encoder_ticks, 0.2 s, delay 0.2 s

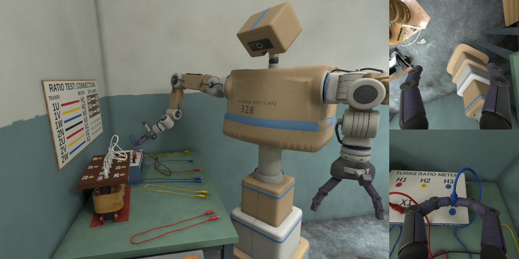R joints 16 102 -94 101 40 -29 -157, 261 -728 152, 67 -51 -54, -61 -79 0, 7, tips 0 -13 130, 0 11 131. L joints 101 61 -102 141 -84 1 -71, 251 330 182, 0 0 -100, 47 -88 0, 126, tips 0 75 146, 0 -74 147. Torso joints 533. Base. Camera 880 400 531, -69 -69 -23, -70 71 -3
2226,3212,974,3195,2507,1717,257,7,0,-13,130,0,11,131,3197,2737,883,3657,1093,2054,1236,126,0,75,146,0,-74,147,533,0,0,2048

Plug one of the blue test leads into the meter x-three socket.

2218,3189,956,3185,2552,1704,239,0,0,-4,125,0,-3,122,3197,2737,883,3657,1093,2054,1236,126,0,75,146,0,-74,147,533,0,0,2048
